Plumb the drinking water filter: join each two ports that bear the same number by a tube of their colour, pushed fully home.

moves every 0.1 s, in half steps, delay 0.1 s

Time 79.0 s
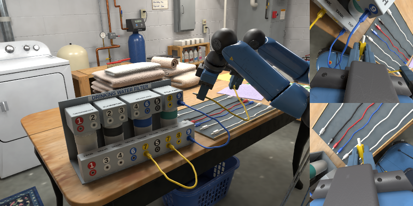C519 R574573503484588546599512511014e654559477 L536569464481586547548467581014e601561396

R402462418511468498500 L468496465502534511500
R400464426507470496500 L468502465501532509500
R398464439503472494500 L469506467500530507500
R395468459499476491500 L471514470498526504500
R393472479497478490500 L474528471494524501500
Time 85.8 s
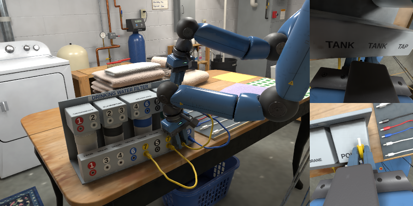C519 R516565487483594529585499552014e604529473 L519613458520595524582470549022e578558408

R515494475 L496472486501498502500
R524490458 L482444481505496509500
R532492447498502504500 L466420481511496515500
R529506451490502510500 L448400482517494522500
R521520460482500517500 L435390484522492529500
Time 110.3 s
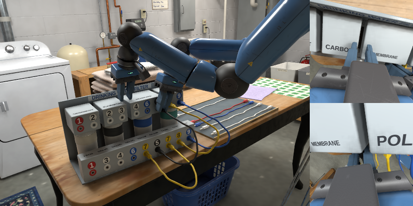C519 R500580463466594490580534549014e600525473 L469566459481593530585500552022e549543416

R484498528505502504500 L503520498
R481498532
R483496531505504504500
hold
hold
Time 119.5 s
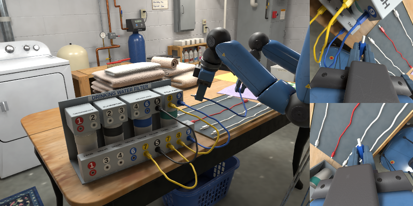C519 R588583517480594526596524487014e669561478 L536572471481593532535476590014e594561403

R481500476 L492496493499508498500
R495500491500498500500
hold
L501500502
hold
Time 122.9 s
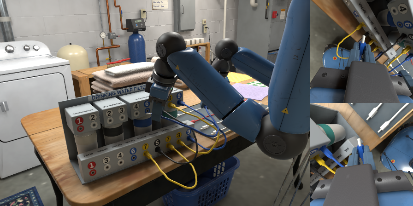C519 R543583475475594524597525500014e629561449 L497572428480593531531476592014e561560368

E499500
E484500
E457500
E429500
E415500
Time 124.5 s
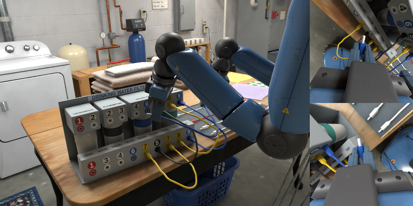C519 R542581475475594524597526501014e629561449 L496572428482593532533475591014e561560368

R456448471509480508500 L478540494501528496500
R435452461512476511500 L471554490500540492500
R421462454509470511500 L465566488497548489500
R408480447502464507500 L459576485492552488500
R403498446496460504500 L458580487492552488500
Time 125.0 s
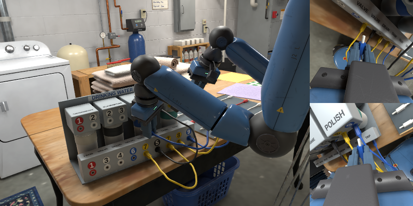C519 R523569463461589523590533529014e614559449 L488589425504594533564472572014e553559371

R411506453492462500500 L461572487492546491500
R426508463491468498500 L468560488493538493500
R448506477491478498500 L480542493494526495500
R468506488494488497500 L488524495497516497500
R486502495497494500500 L496510496
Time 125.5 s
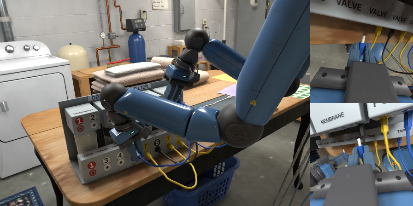C519 R505571455458591507581534548014e602555449 L481603423520595525580470551014e542556375

hold
hold
hold
L502516507
L504532514
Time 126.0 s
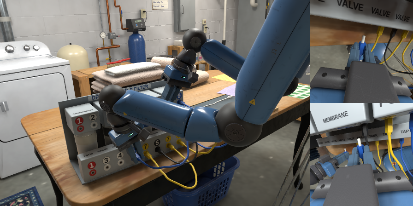C519 R504571454458591505580534549014e600555449 L480605423520595524581470550014e541556375

L507538517499502501500
L507536517
L501522517500500500500
L492506517
L488498519
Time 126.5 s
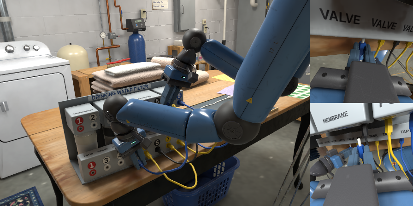C519 R504571454458591506580534549014e600555449 L481613427520595524582471549014e541555377

L488498519
L488498519
L488498516501500501500
L491498513
hold
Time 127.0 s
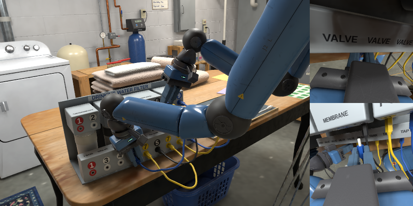C519 R504571454458591506580534549014e600555449 L478613431520595523582470549014e537553380

hold
L491496510503498503500
L487496518504498504500
L483494522
L480494525
L480494525506498505500
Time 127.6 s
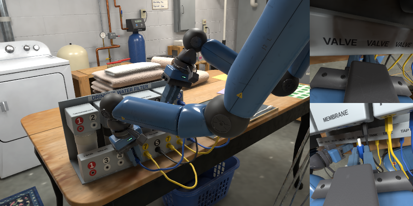C519 R505571454458590506580534549014e600555449 L478613432521595523582470550014e535552381

hold
hold
L481494521
hold
L488496513504498504500
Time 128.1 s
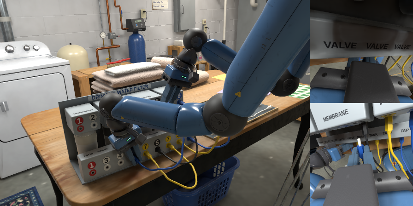C519 R505571454458590506580534549014e600555449 L478613433520595523582470550014e535552381

L495498506503500503500
L500500500500500500500
L505502494499500499500
L505502494
hold
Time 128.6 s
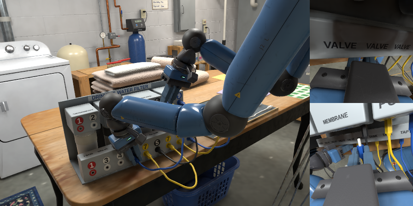C519 R504571455458591506580534549014e600555450 L478613433520595523582470550014e536553381

hold
L503502500499500499510
L500502503499500499508
hold
R500500500
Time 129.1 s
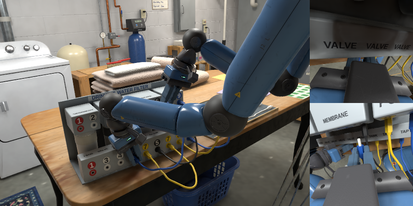C519 R504571454458591506580534549014e600555449 L478613433521595523581470550024e535553381

hold
R500500500 L500496500
R499502499499500499500 L500486494
R491508498497498497500 L499470489500500503500
R473522492490496494500 L494442489506498508500
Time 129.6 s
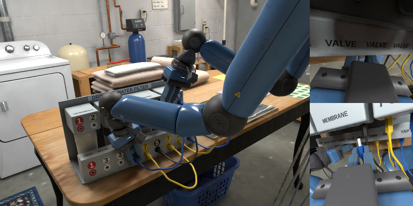C519 R504572454459591505580534549014e600555449 L477611432520595523582470550022e535553381

R458536487484494491500 L488412495514494518500
R457538488484494491500 L483388507521492527500
R465530491485494492500 L481376518525492533500
R477514501 L476372527522492536500
R488504513 L472378537516494536500
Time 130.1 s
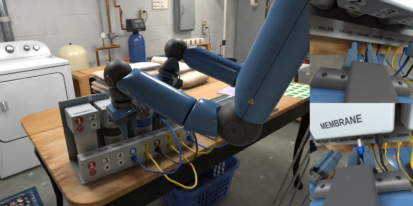C519 R494580452466594491580534549014e590550452 L472580434494591540584483551022e542556376

R490500520 L463400553502498528500
R490500520 L454428566487500521500
R487500521 L453464571481500507500
R487500518 L460492563481500497500
R492500515 L475504542
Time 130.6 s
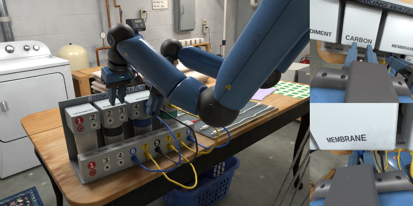C519 R491580456466594490580534549014e588549453 L462564449480592533585500552022e533550387

L488508522496500499500
R496500507 L495508509
hold
hold
L499500501
hold
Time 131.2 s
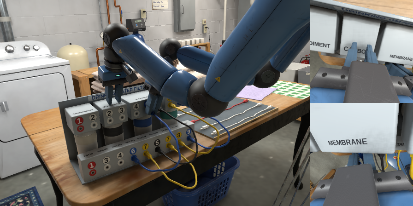C519 R491580457466594490580534549014e587548454 L460565453481594530585500552022e528545393

hold
L499500501
L497500503
hold
L499500501
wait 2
R494498513501502501500 L501514499499500499500
R488498519503502503500 L504524496
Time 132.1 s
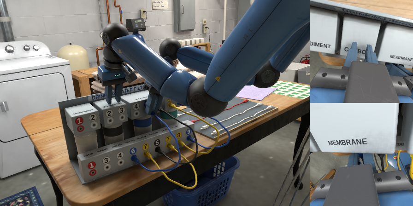C519 R491580457466594490580534549014e587548454 L460566453482594529585500552022e528546393

R486498525 L503518497499500499500
R482498529504504504500
hold
R483498528
R484498526506504505500
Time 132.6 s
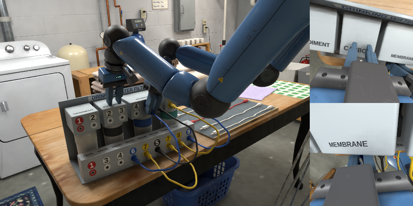C519 R490580457466594490580534549014e586547455 L460566453481593531585500553022e529546392

hold
L500518500
R483498525510506506500
R482500527513508509500 L500520500
R484498526507504507500
R485494526499500501500
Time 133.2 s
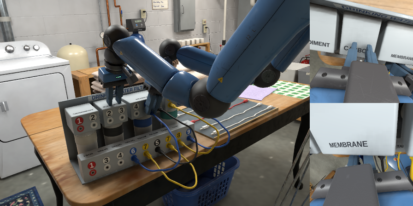C519 R490580458465593493580534549014e587548454 L460566453481593530585500553022e529546392

R486494525494500497500
R486494525496500499500
R486496525504504504500
R484498524512506508500
R484498524510506506500
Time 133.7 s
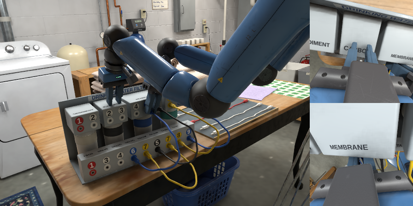C519 R490580458467594488580534549014e585547455 L460566453481593530585500553022e529546392

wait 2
R486496525
hold
R490498518
R495500509503502503500
R501502499500500500500
R507502493
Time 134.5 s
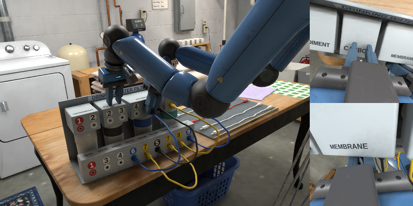C519 R490580458466593490580534549014e586547455 L460566453481594530585500553022e529546392

R507502493500500497500
R507502493
hold
hold
R504502496497498497510 L500502503
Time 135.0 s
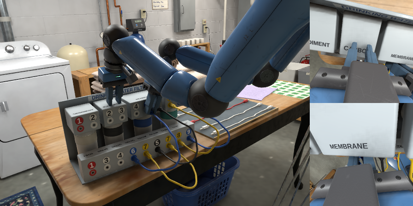C519 R490580458466593491580534549014e586548454 L460566453482594529585500552022e528546393

R501502499497498497508 L501488501
R501502501 L500484500
hold
hold
R501498499
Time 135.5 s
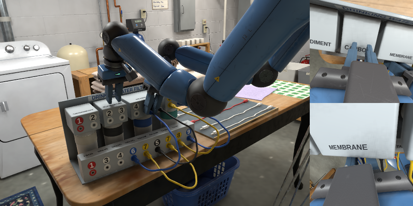C519 R490581458467594489580534549022e586547455 L460565452482594529585500552022e528545393

R504488498501502501500
R508474497504502504500 L500498503501500501500
R514458496513506509500 L501496501507500504500
R520444499521510513500 L504494501513500509500
R530436508527514518500 L514490502516498512500
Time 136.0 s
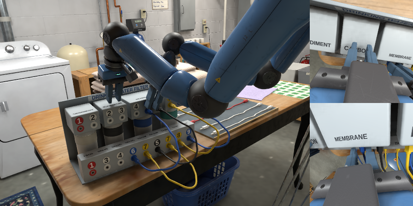C519 R493572458460592500580535549022e589550452 L460564453479592534585500552022e530547391

R545436522527518521500 L527486508516494512500
R567448539522520517500 L543484515516488509500
R587466553515522510500 L556484521512484505500
R600484565506520505500 L567488525507482501500
R609494570499518501500 L572492527504480498500
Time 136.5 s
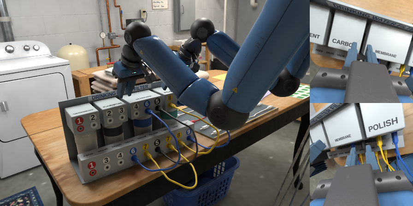C519 R509560467451584522583538541022e602555450 L471560457469586541580500561022e539552388

R613506571494520497500 L574494526504476496500
R613514569494520497500 L574496526505474494500
R610526569493522496500 L572500524505474494500
R609536567493522493500 L571500523505474494500
R607544566491522492500 L571500523508472494500
